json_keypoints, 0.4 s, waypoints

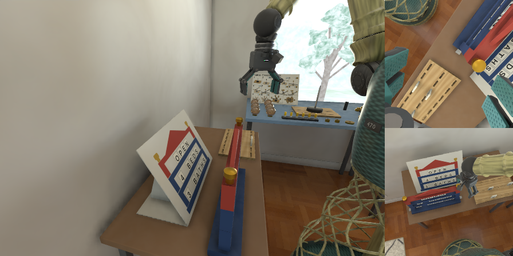R 513 -140 363, -1 0 -100, 98 18 -1, 106. Camera 671 581 515, 13 -91 -39, -99 -13 -2
{"arm": {"points": [513.7, -140.0, 482.8, 450.8, -151.5, 363.2, 575.2, -129.0, 362.4]}}

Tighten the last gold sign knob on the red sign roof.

{"arm": {"points": [493.1, -144.4, 488.6, 427.5, -156.6, 369.2, 556.8, -131.9, 368.1]}}
